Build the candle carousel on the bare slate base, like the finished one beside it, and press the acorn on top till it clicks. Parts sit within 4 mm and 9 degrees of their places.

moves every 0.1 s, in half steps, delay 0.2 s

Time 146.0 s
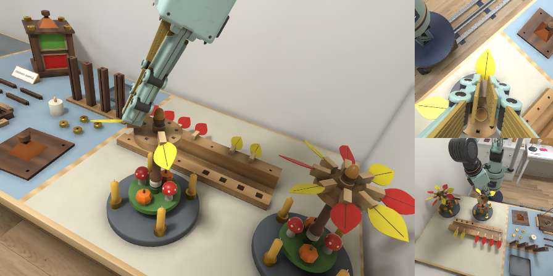C536 R479562357463593491475500597011e457421280

hold
hold
hold
R502504499
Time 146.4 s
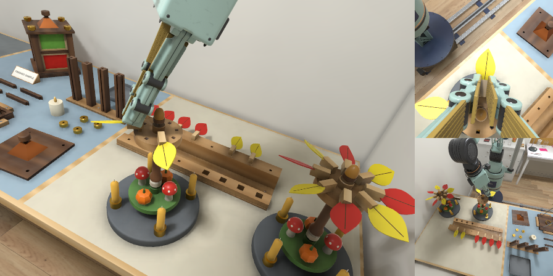C536 R479562357463592491476500597011e457421280

R502508499
R500510500
R501508502499500498510
R501504502501500497508
hold
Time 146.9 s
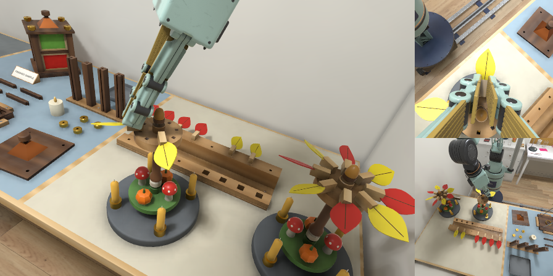C536 R479563357463592491476500597011e458421281

R502500499
R500498500
R499486498
R500472500
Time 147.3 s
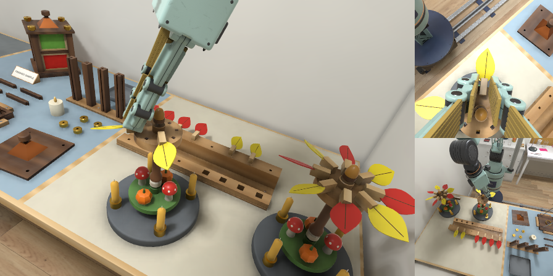C536 R479564357464593491476500597019e457421281

R498462505500504500500
R499466516498512501507
R494482532498526501500
R494502550500542500500
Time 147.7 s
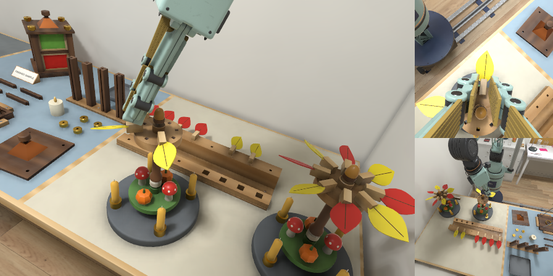C536 R479558358464593492478500598019e456420278

R494518568501558502500
R498526580503570501500
R510538582503576501500
R522544579502580499500
